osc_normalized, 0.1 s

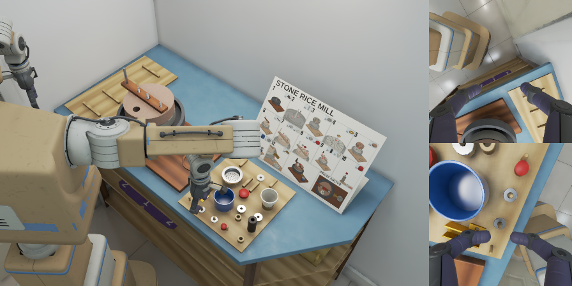R 172 -463 47, -1 0 -100, -92 40 1, 26, tips 0 -22 130, 0 21 131. L 411 92 255, 0 1 -100, 90 43 0, 61, tips 0 39 146, 0 -39 146. Base. Camera -560 -533 1229, 64 2 -77, 4 -100 0

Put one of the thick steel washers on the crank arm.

[0.000, 0.000, 0.000, 0.000, 0.000, 0.000, 0.59, 0.000, 0.000, 0.000, 0.000, 0.000, 0.000, 0.000, 0.000, 0.000, 0.000, 0.000, 0.000, 0.02, 0.000, 0.000, 0.000, 0.000, 0.000, 0.000, 0.000, 0.000, 0.000]
